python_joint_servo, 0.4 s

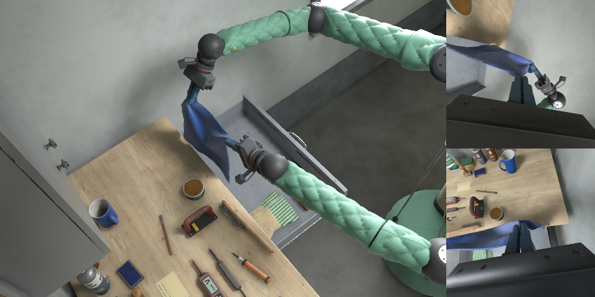R joints 46 78 -26 89 -100 72 0, 794 -766 1183, 61 4 -79, 7 -100 0, 4. L joints 89 -5 -89 72 -76 18 73, 795 -524 1181, 13 -95 -29, 4 -29 96, 2. Torso joints 706. Camera 1169 211 2376, -24 -51 -83, -81 58 -12
right.servo_j([0.801, 1.368, -0.458, 1.560, -1.738, 1.250, 0.007])
right.gripper.move(0.004)
left.servo_j([1.546, -0.088, -1.547, 1.251, -1.326, 0.319, 1.271])
left.gripper.move(0.002)
torso.move(0.706)

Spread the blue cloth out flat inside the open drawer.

right.servo_j([0.724, 1.344, -0.485, 1.538, -1.763, 1.144, 0.002])
right.gripper.move(0.002)
left.servo_j([1.432, -0.101, -1.525, 1.199, -1.309, 0.322, 1.128])
left.gripper.move(0.000)
